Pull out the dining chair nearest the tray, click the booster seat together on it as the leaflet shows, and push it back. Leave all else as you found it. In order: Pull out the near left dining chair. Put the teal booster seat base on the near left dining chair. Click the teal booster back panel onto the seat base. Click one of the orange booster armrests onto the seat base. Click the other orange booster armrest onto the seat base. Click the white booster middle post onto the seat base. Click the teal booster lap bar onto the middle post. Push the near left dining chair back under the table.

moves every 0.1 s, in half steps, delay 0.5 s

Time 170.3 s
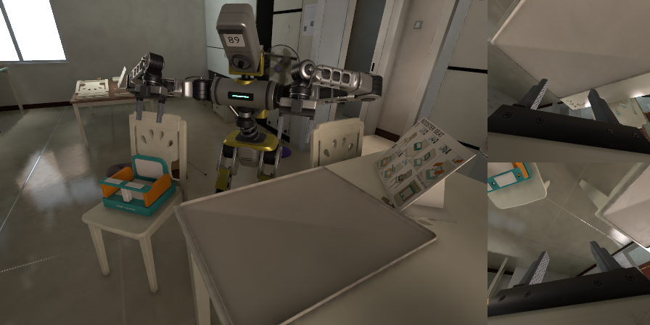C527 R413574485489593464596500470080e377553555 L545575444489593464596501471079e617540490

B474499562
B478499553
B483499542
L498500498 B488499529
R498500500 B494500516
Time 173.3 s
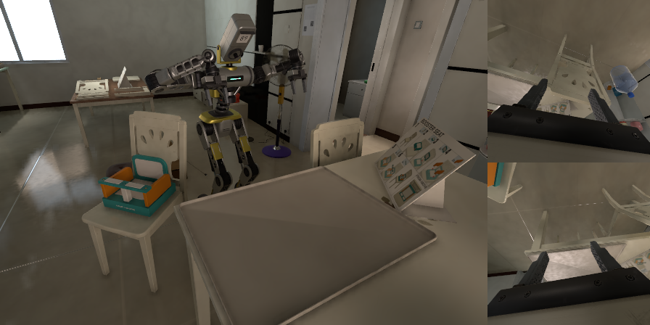C527 R473574557521593469582500557080e395553571 L585575636521593469582501558079e593540721

B444498536
B448498533
B452499531
B457499528
B463499524
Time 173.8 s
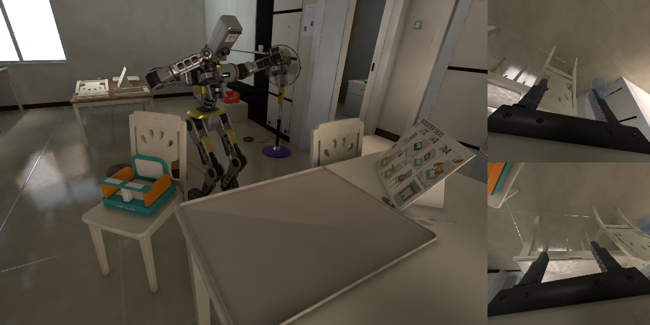C527 R468574587526593473571500570080e390552588 L566575684526593473571501571079e560540769

B469499520
B475500516
R499502498 L500500497 B481500512
B487500509
B493500505
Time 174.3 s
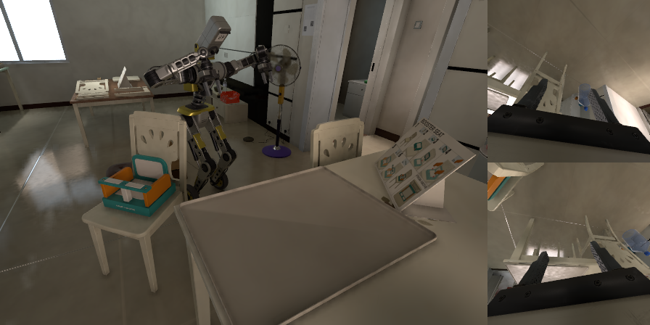C527 R462574609529593477562500579080e384552600 L547575718529593476561501579079e530540801

B498500499
B500500491
R500500500 B501500483
B500500475
B499500467
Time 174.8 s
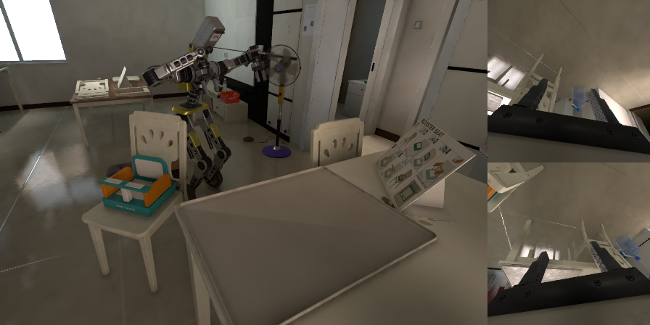C527 R458574619531593478557500582080e380553606 L536574732531593478557501582079e515540814

B499500459
R499500498 L499500498 B500500452
R499500498 B500500446
B500500440
B500500434
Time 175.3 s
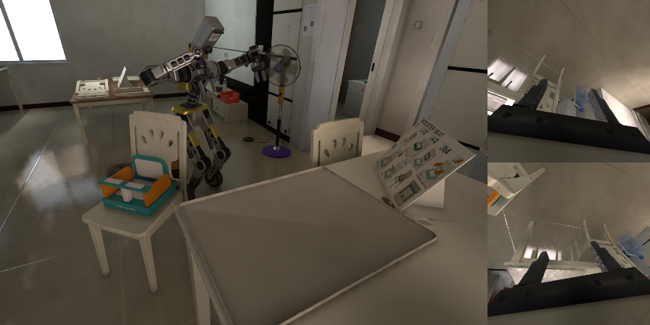C527 R453574617530593477561500580080e374553608 L536575727530593477560501580079e519540810

B500500429
B499500426
B499500423
R497500501 L498500499 B500500420
B500500419
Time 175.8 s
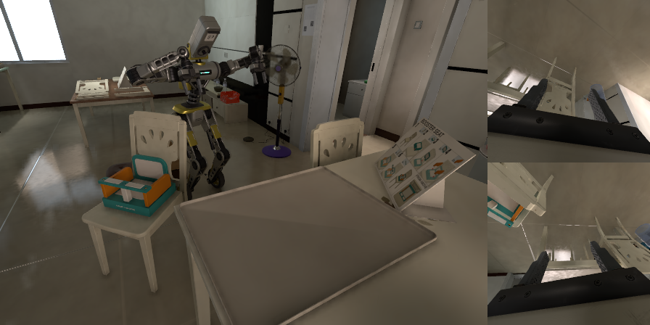C527 R430574612525593472575500567080e351553618 L533575704525593472574501567079e531539789

L501500498 B500500419
B500500419
B500500419
B499500422
B499500425
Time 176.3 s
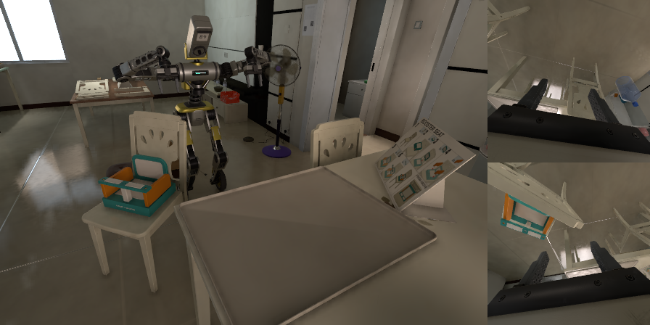C527 R395574614516593466590500543080e321553641 L520575672516593466590501543079e543539753

B500500429
B500500433
R502500498 B500500438
B500500444
B500500450
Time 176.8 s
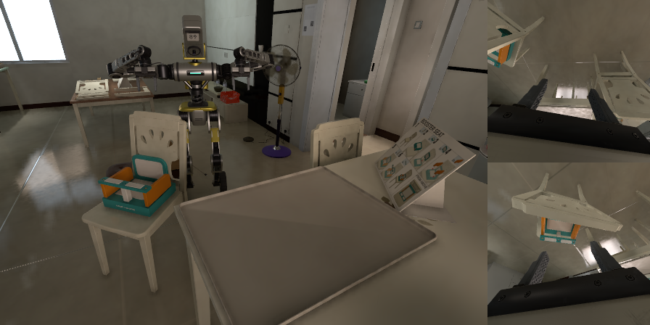C527 R360574625505593463599500513080e298553675 L496575643505593463599500513079e543539714

L502500502 B500500457
B500500465
B500500473
B499500481
R502500500 B499500489
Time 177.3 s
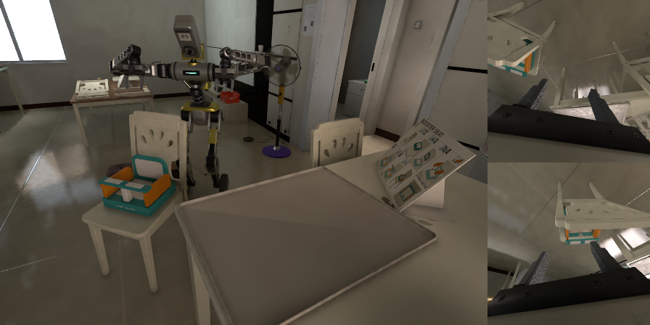C527 R336574643495593463599500488080e288553705 L472575626495593463599500488079e535539683

R502500500 L502500501
R501500498 L502500500
hold
hold
hold
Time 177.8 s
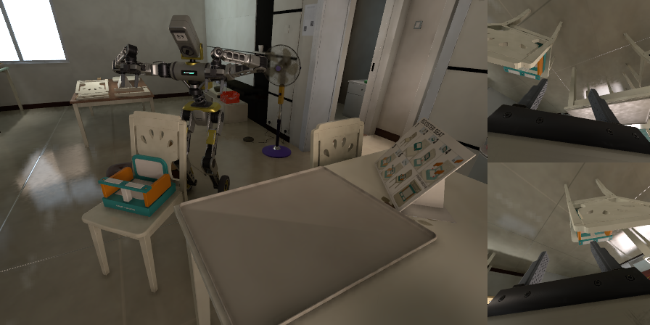C527 R325574653491593464597500476080e285553722 L458575620491593464597500476079e528539669

L500502500
R500506500 L500506500
R500514500e500514500 L500514500e500514500
R500522500e500524500 L500522500e500524500
R500528500e500532498 L500528500e500532500
R500536500e500536500 L500534500e500536500
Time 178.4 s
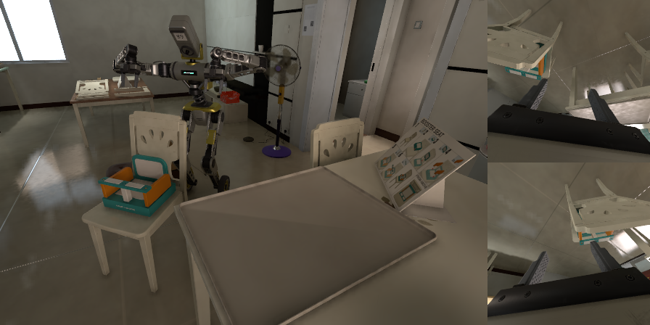C527 R325574654491593464597500475080e285553722 L458575620490593464597501476079e528540669

R500544500e500540502 L500544500e500540500
R500548500e499544502 L500550500e502544501
R500546500e500542502 L500546500e502544500
R500542500e500540500 L500540500e500540500
R500542500e500540500 L500540500e500540500
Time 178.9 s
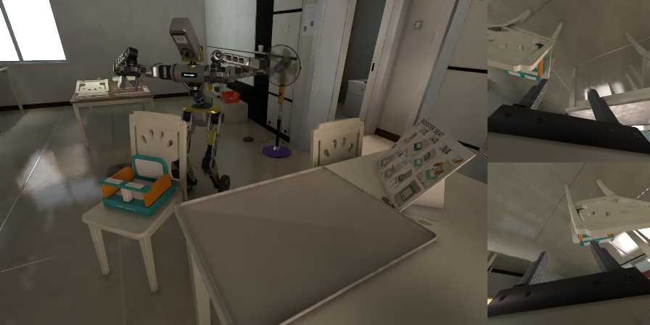C527 R325579654491593464597500475080e285557722 L458579620490593464597501476079e528544668

R500542500e500540500 L500542500e500540500
R500538500e500538500 L500538500e500538500
R500538500e500538500 L500538500e500538500
R500538500e500538500 L500538500e500538500
R500538500e500538500 L500538500e500538500
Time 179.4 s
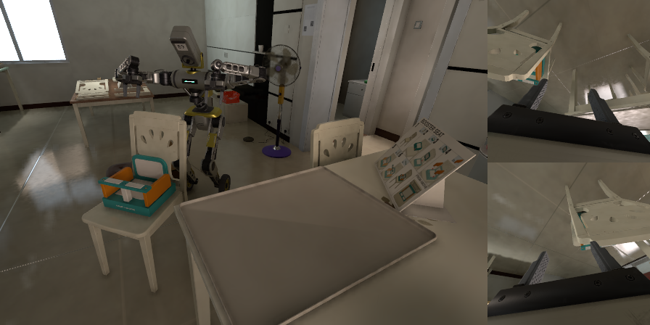C527 R325591654491593464597500475080e285569723 L458592620490593464597501476079e528556668

R498536500e500538500 L500538500e500538500
R498536500e500538500 L500538500e500538500
R500538500e500538500 L500538500e500538500
R500538500e500538500 L500538500e500538500
R500538500e500538500 L500538500e500538500
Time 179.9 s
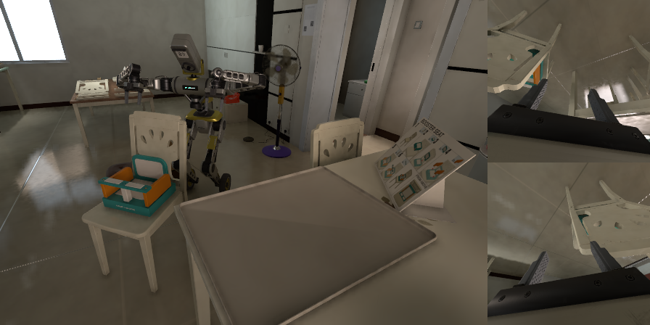C527 R325602654491593464597500475080e285579723 L458603620490593464597501476079e528566668

R500538500e500538500 L500536500e500538500
R500538500e500538500 L500536500e500538500
R500536500e500538500 L500538500e500538500
R500536500e500538500 L500538500e500538500
R500540500e500540500 L500540500e500540500
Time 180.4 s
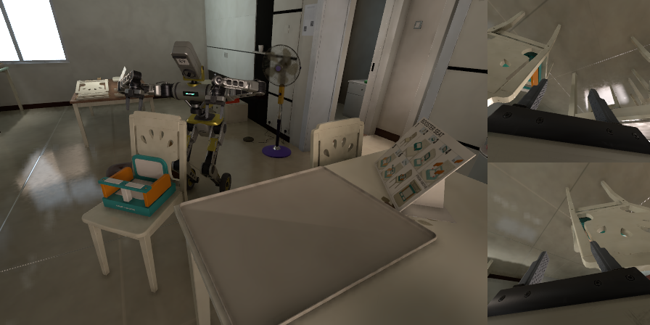C527 R325613654491593464597500475080e285590723 L458613620490593464597501476079e528577668

R500540500e500540500 L500538500e500540500
R500540500e500540500 L500540500e500540500
R500540500e500540500 L500540500e500540500
R500540500e500540500 L500540500e500540500
R500538500e500540500 L500538500e500540500
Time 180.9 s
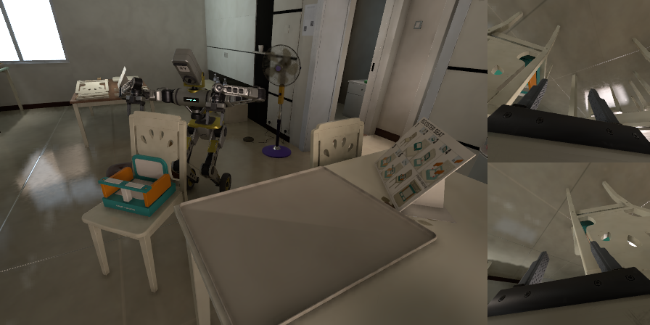C527 R325623654491593464597500475080e285600723 L458624620490593464597501476079e528588668

R500542500e500542500 L500542500e500542500
R500544500e500544500 L500544500e500542500
R500540500e500540500 L500540500e500540500
R500538500e500538500 L500538500e500538500
R500538500e500538500 L500538500e500538500
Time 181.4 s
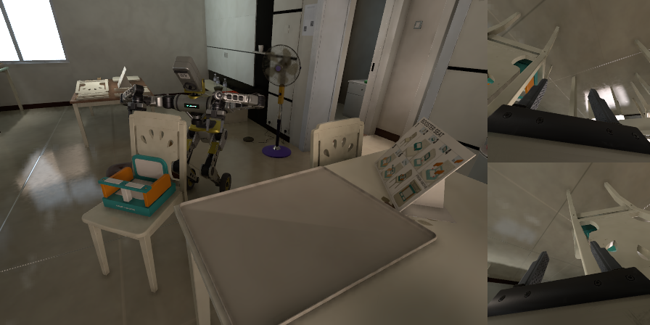C527 R325634654491593464597500475080e285611723 L458635620490593464597501476079e528599668

R500536500e500538498 L500534500e500538500
R500528500e501536496 L500528500e498534500
R500520500e501526496 L500520500e498526500
R502512500e500514498 L500512500e500516500
R502504500
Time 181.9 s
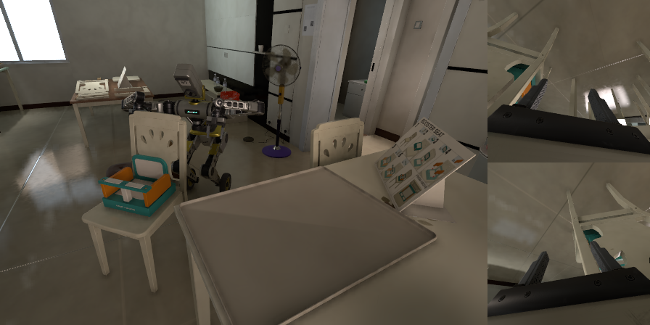C527 R325645654491593464597500475080e285623723 L458646620490593464597501476079e528610668

R500502500
hold
hold
R497526505509488504500 L510518483495514495503
R492552510518476508503 L522536464487528489504
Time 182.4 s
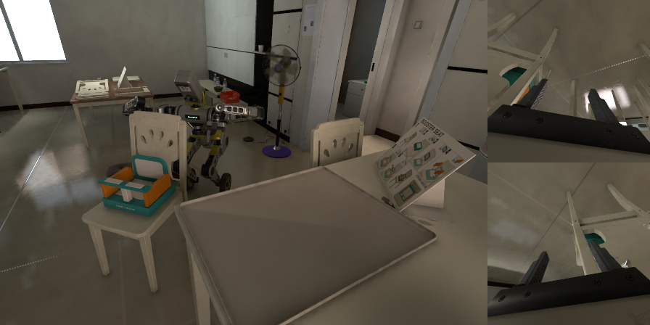C527 R325652654491593464597500475080e285630722 L458652620490593464597500475079e528618668

R487576516525466510500 L530552447482540484500
R484592518532458513500 L534560438477550483500
R483600515533454514500 L535566433476554479500
R486600510529452517500 L530568439474554478500
R485598506526450520500 L520568448473554476500
R484594502524448521500 L512570456472552472500
